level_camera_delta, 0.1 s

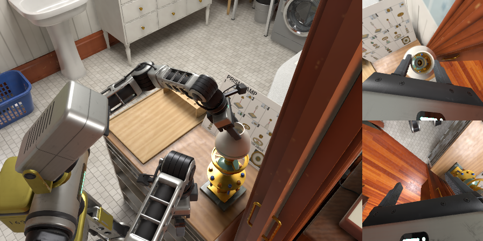R -8 752 344, 0 100 0, -5 0 100, 110. L 172 738 613, 53 85 1, 1 0 -100, 56. Base. Camera 1151, 0 75 66, 100 0 0

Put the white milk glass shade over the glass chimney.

R500500500 L499543500500500500491 B500500500
